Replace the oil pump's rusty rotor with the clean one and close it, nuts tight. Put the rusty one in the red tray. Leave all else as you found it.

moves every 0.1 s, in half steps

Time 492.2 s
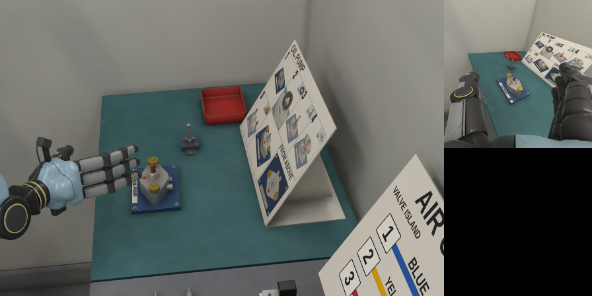C536 R428714548549517585587485453152t500408676i530590678m500590678r470590678e351596486

hold
Ri500503499r500503499
Ri500513494r500513494
Ri500520490r500520490
Ri500528483r500528483
Ri500522485r500522485
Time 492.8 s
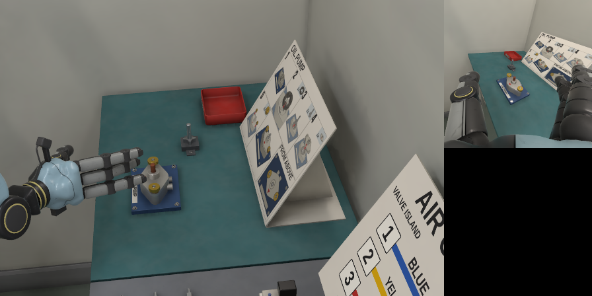C536 R428714548549517585587485453152t500407676i530615665m500590678r470615665e351596486

Ri500512491r500512491
Ri500506495r500506495
Ri500503497r500503497
hold
R499500503499498503500t500504500m500497500
R500502507498492504500t500507500m500493500
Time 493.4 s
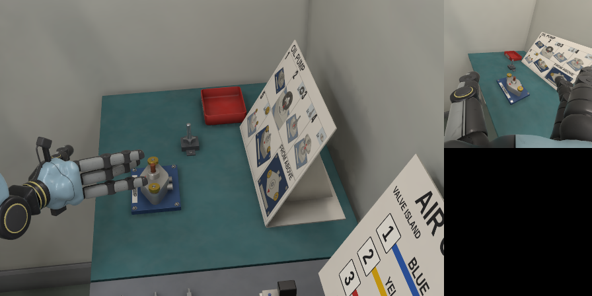C536 R428714549549517585587485453152t500408676i530621660m500589678r470621660e351596486

R502504515494486510500t500510500m500490500
R501504522492480514500t500510500m500490500
R502502527488474519500t500510499m500490499
R501502530484472521500t500508499m500490499
R503502528482472520500t500507500m500489500
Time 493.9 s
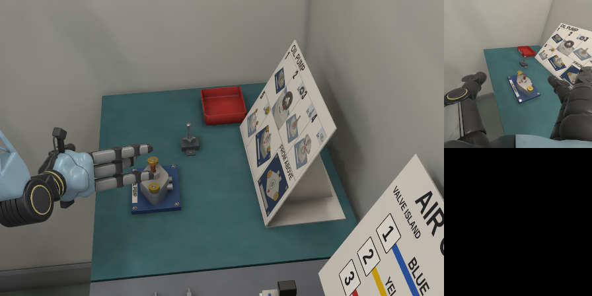C536 R428715554530530591595494470126t500423676i530621660m500573678r470621660e354593493

R502500527480472521500t500506500m500489500
R504498523475472521500t500507500m500489500
R506496522473474521500t500507500m500489500
R506494522471476517500t500508500m500489500
R507494519470476515500t500508500m500489500
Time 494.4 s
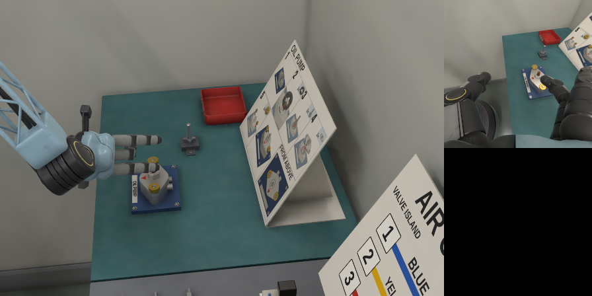C536 R428715560502551586599509493101t500432676i530621660m500556678r470621660e357589506

R511494515469478514500t500509500m500488500
R514496515466480513500t500509499m500488500
R515496514464482510500t500509499m500488500
R518498515462484506500t500509500m500488500
R521502513461484504500t500509500m500488500
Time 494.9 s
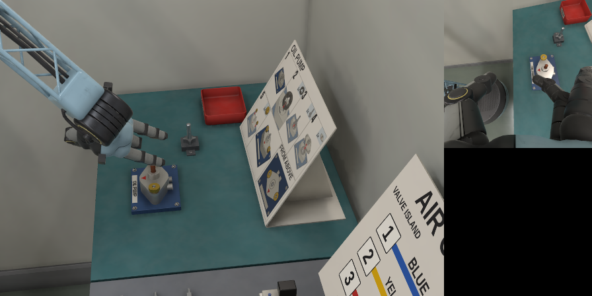C536 R431715563483573566598519505071t500444676i530621660m500539678r470621660e359587520

R526506513462486502500t500510500m500488500
R529512513460486498500t500511500m500495500
R531518514459488494500t500512500m500495500
R534526515459490489500t500512500
R538534517461490486500t500512500
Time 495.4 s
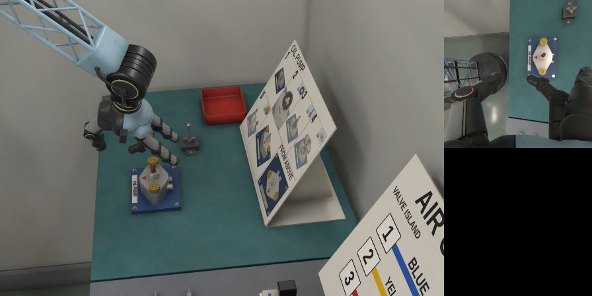C536 R439719566479591536598520508045t500459676i530621660m500528678r470621660e363587533

R542542520462492483500t500512500
R544552523463492480500t500504499i500503497m500492498r500503497
R542554524468494477500t500516495i500500499m500473490r500500499
R537554524472494477500t500502500i500504496m500501500r500504496
R530542520479496480500t500504500i500505496m500501501r500505496
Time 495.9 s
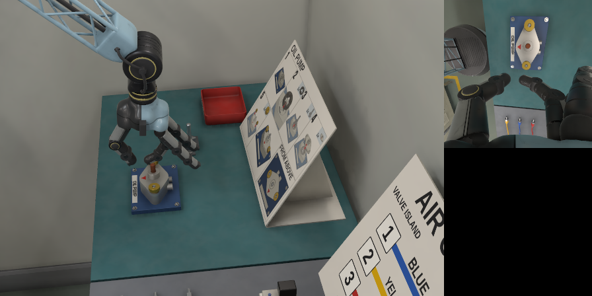C536 R450731570493599508599507510014t500474674i530618663m500511673r470618663e368590548

R521532516485496486500t500497502i500503497m500515505r500503497
R511520507492498491500i500505496m500508502r500505496
Ri500503497r500503497
hold
R500500500499500498500
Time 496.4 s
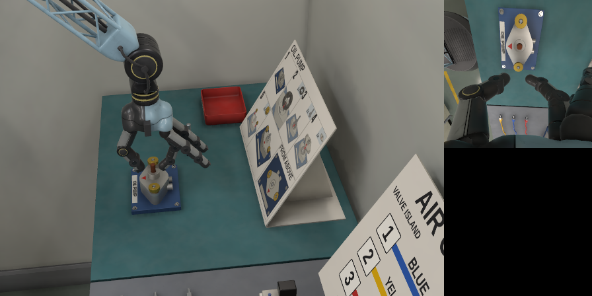C536 R453735572499600501599501511031t500472675i530624657m500526678r470624657e369591553

R500500500
hold
hold
hold
hold
R500510493
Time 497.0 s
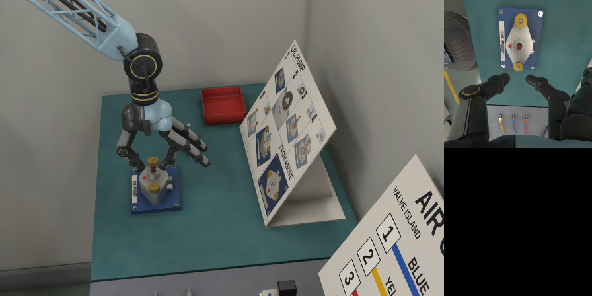C536 R453736572500600500599500511031t500472675i530625657m500526678r470625657e369591553

R501522486
R503538477
R504546472
R503550477
R503546485
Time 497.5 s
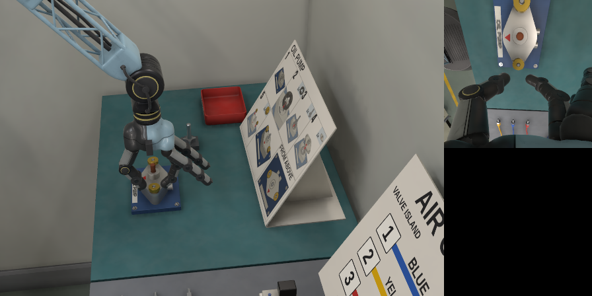C536 R454746567500600500599500511031t500472675i530625657m500526678r470625657e374595552

R501536495
R496526498
R478514499
R463506503
R474498522
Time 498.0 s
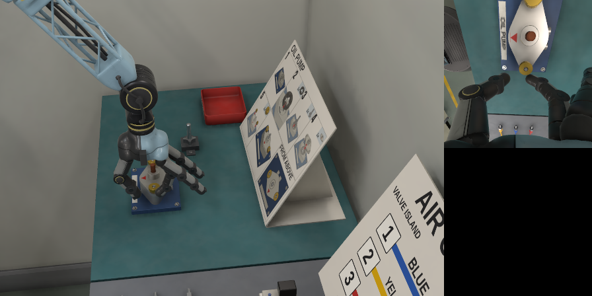C536 R450751567500600500599500511031t500472675i530625657m500526678r470625657e376596552

R495496542
R492498558
R479498563m500495499
R517498545m500490498
R568500521m500489498
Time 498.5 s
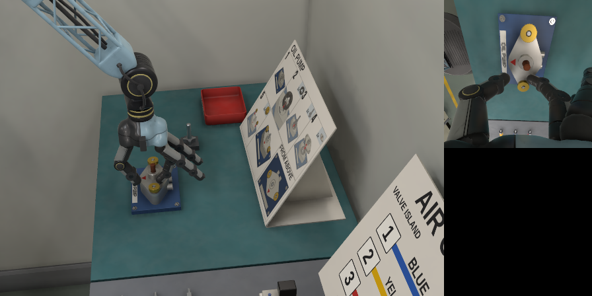C536 R452750578500600500599500511032t500472676i530625657m500527678r470625657e375596558

R565504488m500497499
R522502462m500501500
R511498443
R522504434
R485506451t500508499
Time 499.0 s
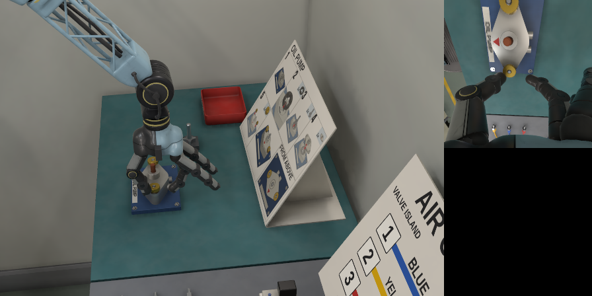C536 R459751568499600500599501510038t500465677i530625657m500526678r470625657e380600554

R434504478t500511498
R434496513t500505499
R477496539t500501500
R491500556
R481498562m500494499
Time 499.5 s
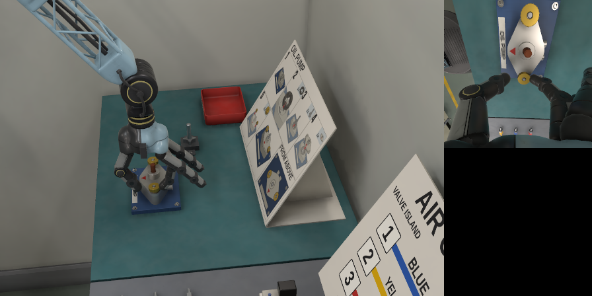C536 R449750574500600500599500510040t500472676i530625657m500535679r470625657e375596555

R516496546t500499500
R568500521m500489498
R565504488m500497499
R522504462
R511500443m500501501
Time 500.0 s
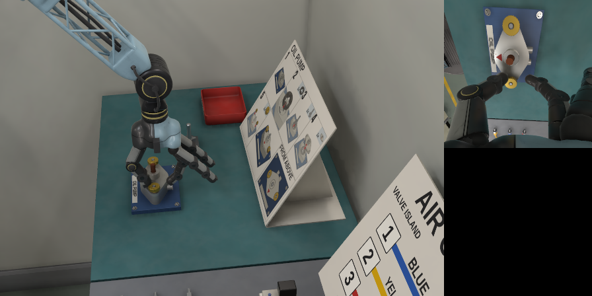C536 R456750575499600500599501511035t500466676i530625657m500525677r470625657e379599557

R523504436t500504500
R485506451t500509499
R432502479t500512498
R434496513t500506499
R477496539t500501500
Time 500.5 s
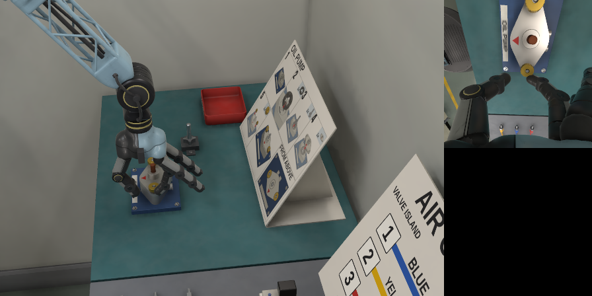C536 R450750568501600500599499510033t500473676i530625657m500530679r470625657e375595553

R491500556t500499500m500499499
R479498563m500495498
R516498546m500491497
R568500521t500499500m500489497e539534503
R565504488m500497499
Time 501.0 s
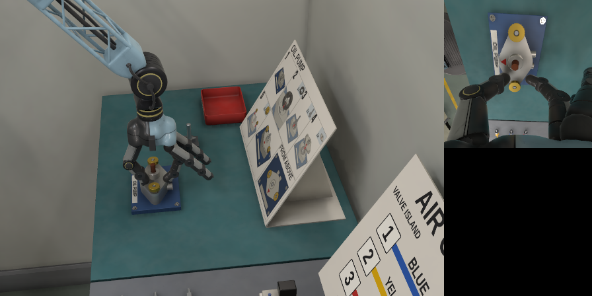C536 R457750578500600500599500511030t500472676i530625657m500525677r470625657e378598558

R523502461m500500501
R511498443
R522502434t500504499m500501501
R486504448t500509498
R436502477t500512498
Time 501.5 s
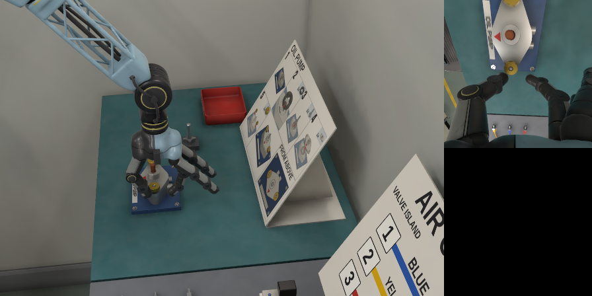C536 R455751567499600501599501511033t500470676i530625657m500526678r470625657e379599552

R434496513t500505499
R477496539t500501500
R490500554t500499500
R481500562m500494498
R517498545m500490498
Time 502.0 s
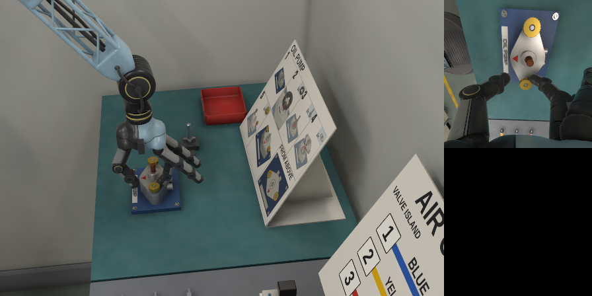C536 R448750577500600500599500511036t500472676i530625657m500531679r470625657e374595556

R568500521m500489497
R565504488m500497499
R522502462m500501500
R511498443m500502501
R522502434
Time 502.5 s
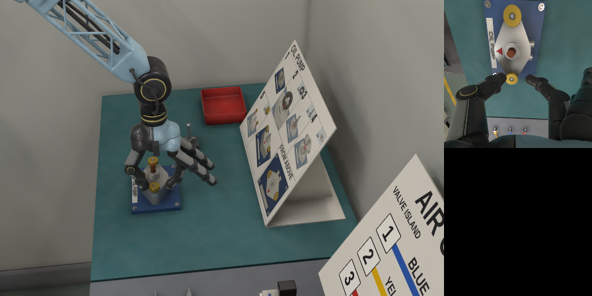C536 R458750571499600500599501510040t500462677i530625657m500526678r470625657e379599555

R487504450t500509498
R434500478t500512498
R434496513t500506499
R476496537t500501500
R490502554
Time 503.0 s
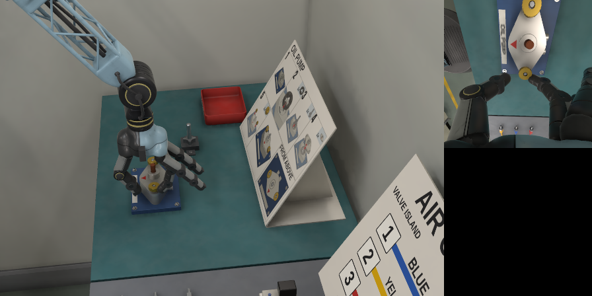C536 R451750571500600500599499510036t500473676i530625657m500533679r470625657e375595554

R480500561m500494498
R517498545t500499500m500490498
R569500522m500488497
R566504489m500496499
R522502462m500501500
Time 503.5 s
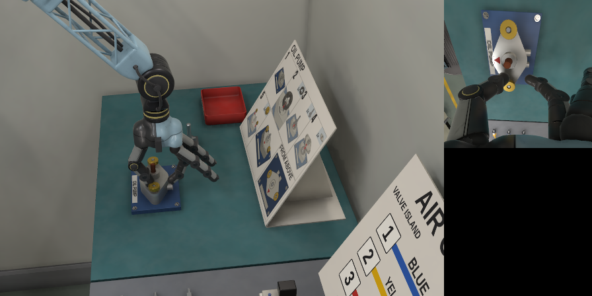C536 R457751578499600500599501511032t500469676i530625657m500524677r470625657e379600558

R511498443t500501500m500502501
R529502434t500504499
R532504456t500509499
Rt500513498
Rt500510498
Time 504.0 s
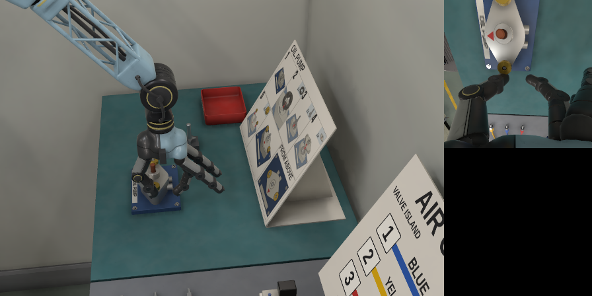C536 R461751567500600500599500511033t500470676i530625657m500526678r470625657e381601552

hold
hold
R454498497
R416498496t500502499
R429496514
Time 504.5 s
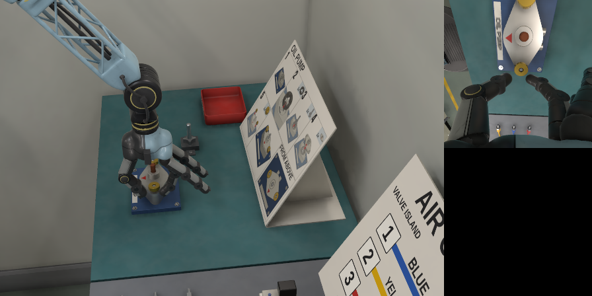C536 R450751567500600500599500511027t500476675i530625657m500526678r470625657e377597552

R476496537t500497501
R489500557t500496501
R480500561t500496501m500494499
R517498545m500490498
R569500520m500488497
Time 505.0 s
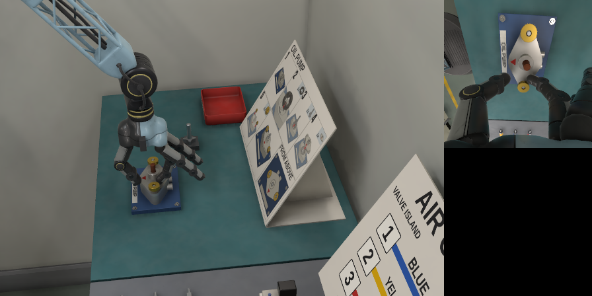C536 R452750578500600500599500511031t500472676i530625657m500527678r470625657e375596558

R565504488m500497499
R522504462m500501500
R511500443
R523502436
R485504451t500509498
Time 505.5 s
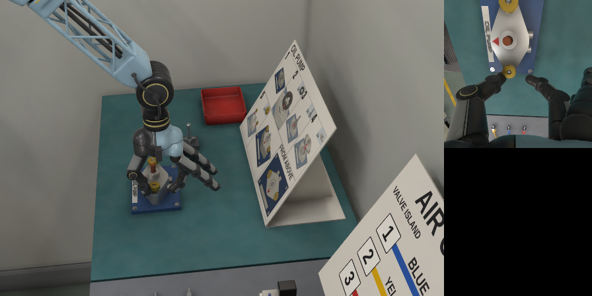C536 R459751568500600500599500510037t500466677i530625657m500526678r470625657e380600554

R433500481t500511498
R434496513t500505499
R477496539t500501500
R490500554t500499500
R474500559m500494499
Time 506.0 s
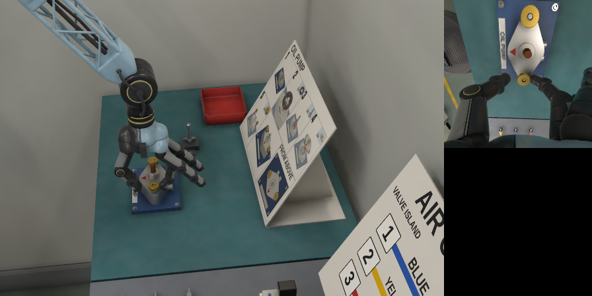C536 R449750574500600500599500511039t500472676i530625657m500535679r470625657e375596556

R483498538m500490498
R514500512m500489498
R534502491m500497499
R534502482m500501500
R521500476
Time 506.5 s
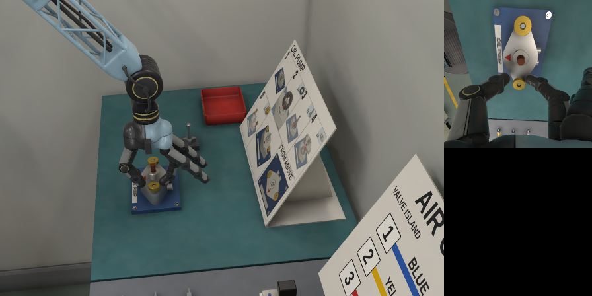C536 R453750575500600500599500511030t500472676i530625657m500525677r470625657e376597557

R509500476
R503500485
hold
hold
R500500500
Rt500501500m500500501
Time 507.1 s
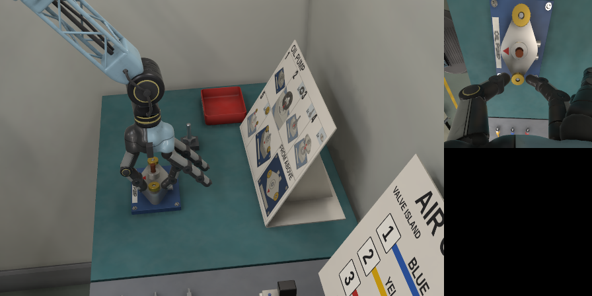C536 R454750573500600500599500511031t500472676i530625657m500526678r470625657e377597556

Rt500504500m500496500
Rm500496500
Rt500504500m500495500
Rt500504500m500496500
Rt500501499m500498499
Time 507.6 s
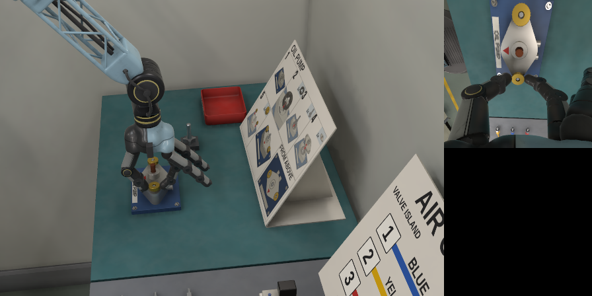C536 R454750573500600500599500511024t500475676i530625657m500523678r470625657e377597556

Rt500506498i500496504m500491497r500496504
Rt500510496i500493506m500484494r500493506
Rt500512496i500493506m500482493r500493506
R500496500t500512496i500492506m500482493r500492506
R500494500i500492506r500492506
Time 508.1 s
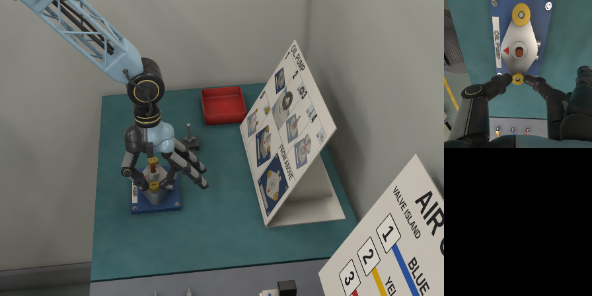C536 R454750573500600500599500511021t500477675i530616664m500521677r470616664e377597556

Ri500492506r500492506
R500496500i500492505r500492505
Ri500492505r500492505
Ri500492505r500492505
R500498500i500492505r500492505
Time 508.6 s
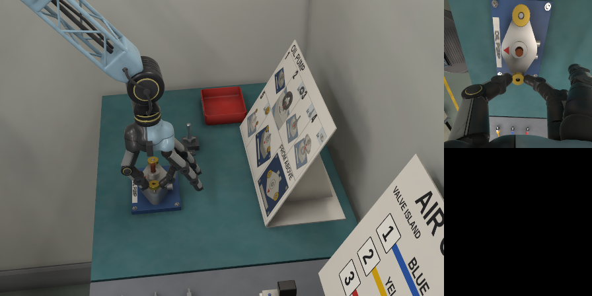C536 R454749573500600500599500511021t500477675i530604672m500521677r470604672e377597555

R500494500
R500484500
R502472499
R502462492
R501462481
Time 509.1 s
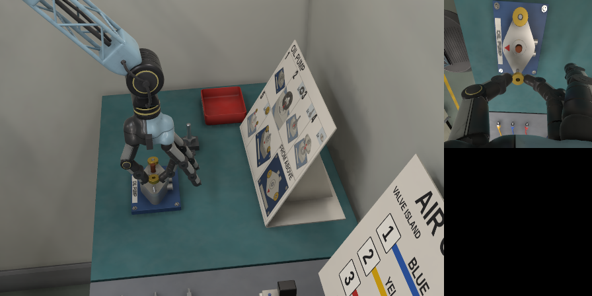C536 R454743572500600500599500511021t500477675i530599675m500521677r470599675e374595555

R503492461
R507526445e520510467
R508548442e532522467
R506550450
R502546468
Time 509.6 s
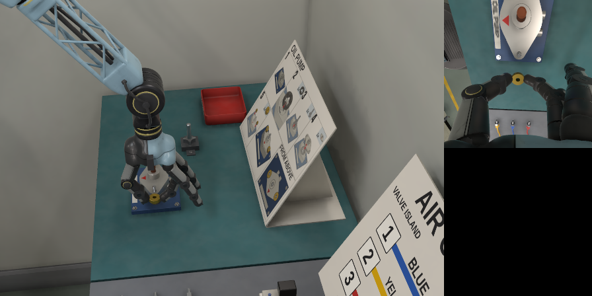C536 R455751560500600500599500511021t500477675i530599675m500521677r470599675e378597548

R502542480
R501542490
R500542496
R499536498
R500528500
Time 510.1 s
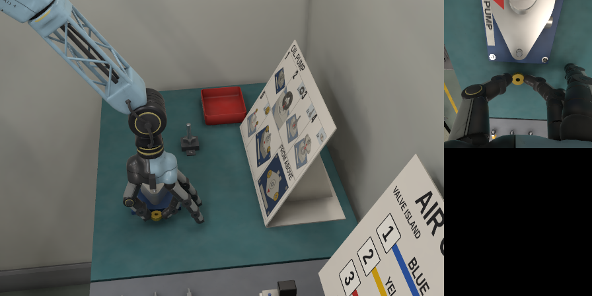C536 R456761558500600500599500511021t500477675i530599675m500521677r470599675e384603547

R498516501
hold
hold
Rt500509497m500487495
Rt500503499m500495499
Rt500499500m500501500
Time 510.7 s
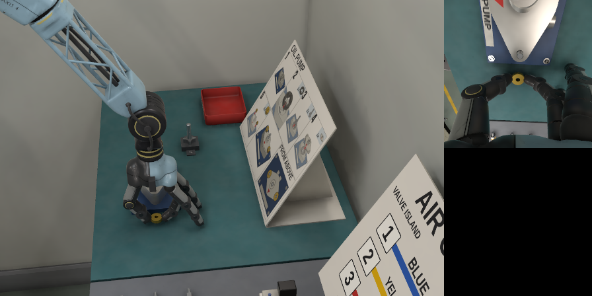C536 R455763558500600500599500511022t500476675i530599675m500521677r470599675e385604548

hold
Rt500499500m500501500
Rt500499500
Rt500498500m500502500
Rt500498500
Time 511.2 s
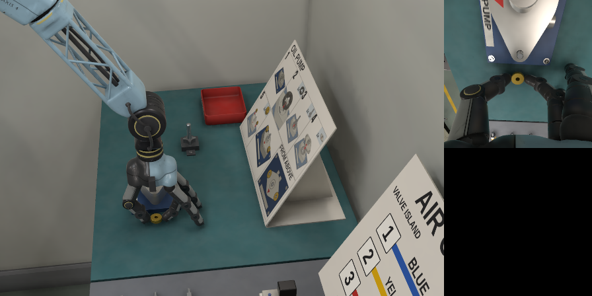C536 R455763558500600500599500511026t500474675i530599675m500523677r470599675e385604548

Rm500503500
Rm500501500
R500498500m500501500
R500486500
R500470500i500506497r500506497
R500446500i500514491m500501500r500514491
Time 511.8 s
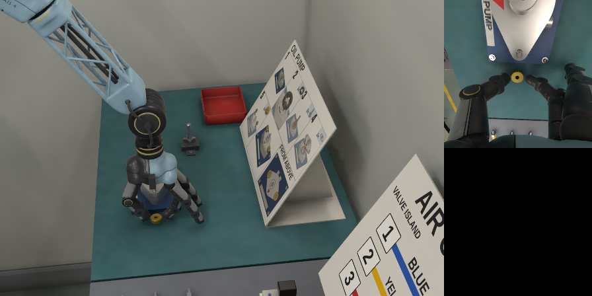C536 R455760558500600500599500511029t500473675i530601674m500525677r470601674e383602548

R500430500t500499500i500518488r500518488
R500412507i500515489r500515489
R498408520i500511491r500511491
R495428551m500501500
R492458581i500505496r500505496
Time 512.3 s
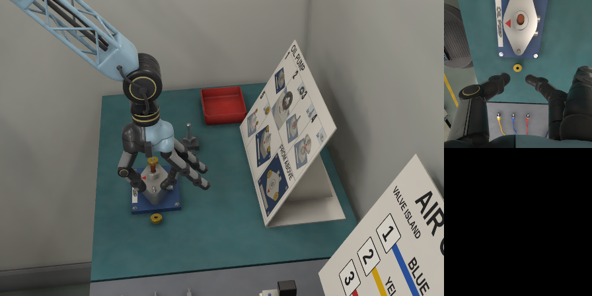C536 R455740562501600500599499511031t500472676i530618663m500526677r470618663e372592549

R490484601
R487496605
R486500606i500505496r500505496
R487502605
R487504600
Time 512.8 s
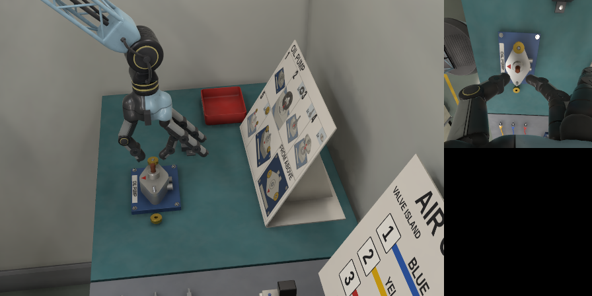C536 R452738589500600500599500511031t500472676i530624658m500526678r470624658e370593561

R489508592
R491520572
R494532550
R496544528
R497546515
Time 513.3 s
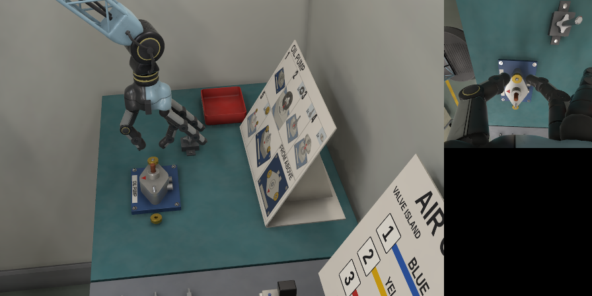C536 R450744605500600500599500511031t500472676i530625657m500526678r470625657e373597570

R499542505
R503532501
R520518498
R536506495
R526500478
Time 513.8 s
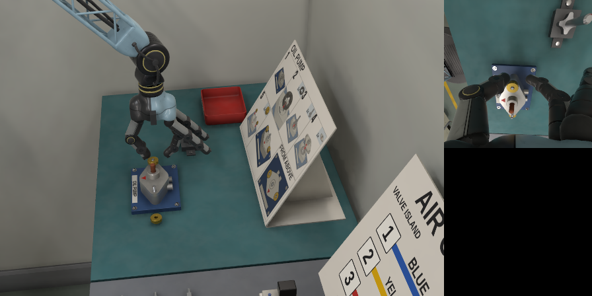C536 R454751606500600500599500511031t500472676i530625657m500526678r470625657e379602571

R505496458
R509496441t500501500
R523498433m500500501
R487500450t500509499
R436500477t500512498
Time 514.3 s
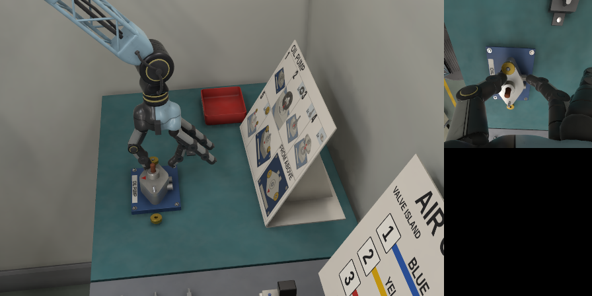C536 R455751594499600501599501510036t500468677i530625657m500527678r470625657e379600565

R434498513499498498500t500505499
R476500537t500501500
R490506554t500499500m500499499
R480506561
R517500545m500491498
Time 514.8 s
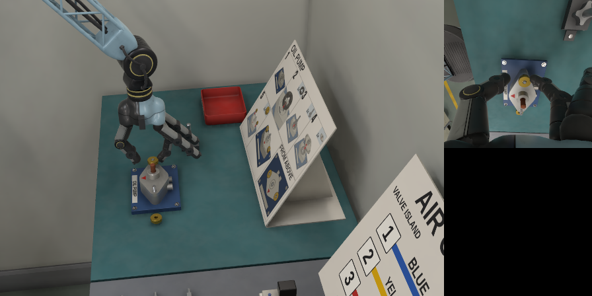C536 R446751603500600500599500511039t500472676i530625657m500534679r470625657e374598570

R569500520m500489498
R565502488m500496499
R522500462m500501500
R512496442
R523498433
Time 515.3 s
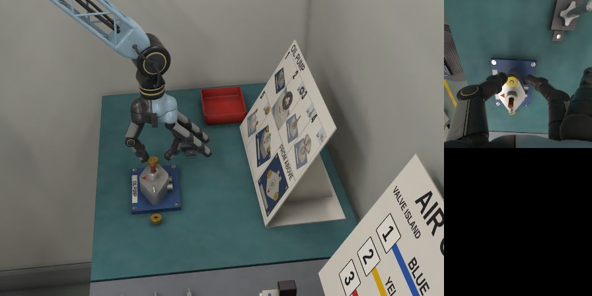C536 R454750600499600500599501511039t500464677i530625657m500526678r470625657e379601569

R487500450t500509498
R434498478t500512498
R434496513t500506499
R477500539t500501500
R490506554t500499500
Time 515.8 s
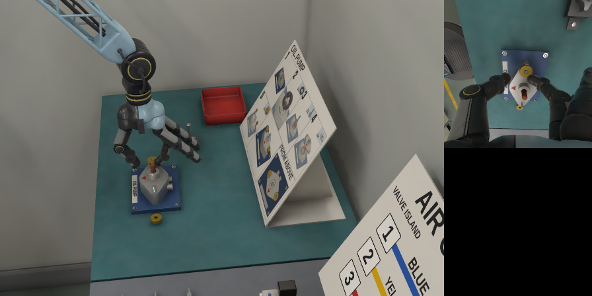C536 R447750596501600500599499511035t500473676i530625657m500531678r470625657e374597567

R480506561m500495499
R516502544m500491499
R569502520m500489498e541536503
R566502487m500497500
R523500461
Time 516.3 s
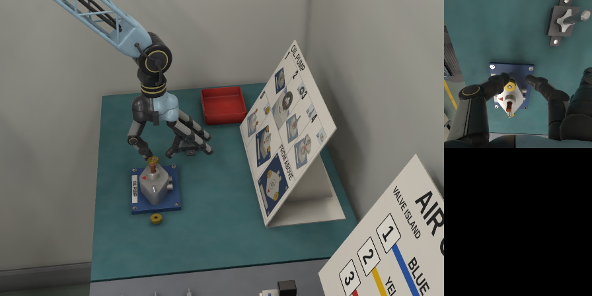C536 R455751605499600500599501511032t500469676i530625657m500525678r470625657e379602571

R511494443m500502501
R522498434m500501500
R487498450t500510498m500501500
R434498478t500512498
R435496515t500505499
